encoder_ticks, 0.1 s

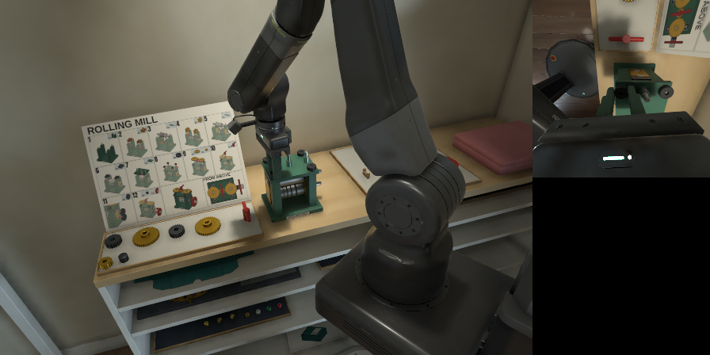R joints -3 29 109 0 41 -63, 435 -48 153, 1 0 -100, 91 -41 1, 24. Torso joints 478. Camera -110 457 629, 63 -55 -55, -70 -71 -9
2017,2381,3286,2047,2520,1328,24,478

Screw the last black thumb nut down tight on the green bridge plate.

2017,2383,3287,2053,2518,1647,0,478
